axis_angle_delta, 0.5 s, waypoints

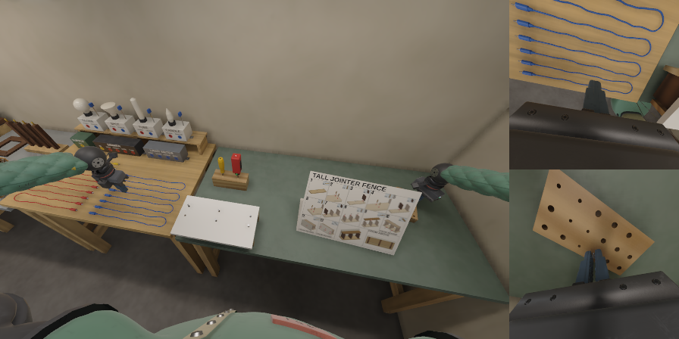R 732 -767 46, 0 0 -100, 92 40 0, 6. L 608 614 184, 9 -1 -100, -11 -99 0, 0. Base. Camera 141 5 864, 67 4 -74, 7 -100 0

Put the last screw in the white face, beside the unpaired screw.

right position: 0.0 0.3 4.6; rotation: 0.06 -0.97 -0.25 0.1; gripper: 0.0
left position: 0.0 0.0 0.0; rotation: -1.00 0.10 0.02 0.1
base: 0.0 0.0 0.0
